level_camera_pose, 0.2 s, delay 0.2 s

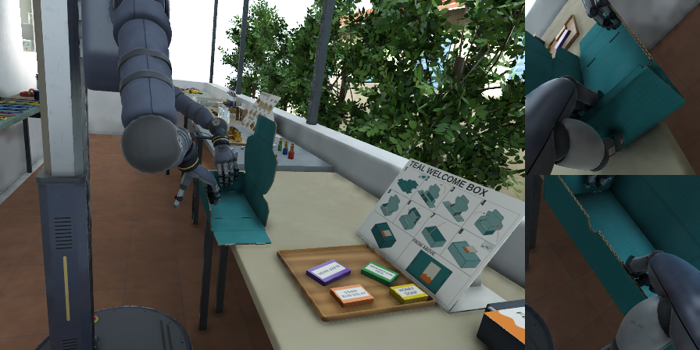R -159 383 960, -14 99 6, 69 5 72, 96, tips 16 -12 123, 21 105 124, 4 106 125, -12 107 122, -28 102 103. L -102 399 1207, 17 98 -11, -24 15 96, 4, tips 15 -45 122, 22 -64 125, 4 -64 125, -13 -64 122, -27 -66 109. Base. Camera 1234, 3 28 96, 99 -11 0
R460596490486599506569505572096t500500500i500500500m500500500r500500500l500500500 L475600552517598489476515596004t500500500i500500500m500500500r500500500l500500500 B500500500

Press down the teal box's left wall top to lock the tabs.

R459583502498598517578491562096i500497501l500502498 L475600552517598489475515596000t500476487i499512496m500507496r501507498l500503500
